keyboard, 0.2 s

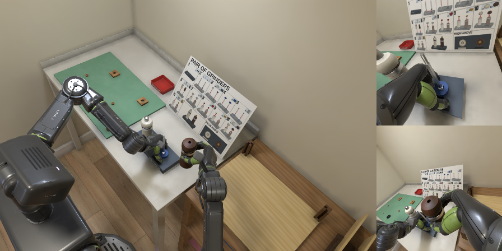R 68 833 556, -62 58 54, 65 -1 76, 41, tips 16 17 124, 24 73 126, 6 73 125, -10 43 56, -22 42 51. L -32 1064 701, 36 93 -9, -25 0 -97, 38, tips 15 -10 125, 15 -83 126, 6 -44 74, -10 -41 66, -22 -39 59. Base. Camera 1113, 6 78 63, 100 -7 0

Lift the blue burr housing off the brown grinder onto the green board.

R> x14 L> x6 thumb 0 -2 0 index 0 2 0
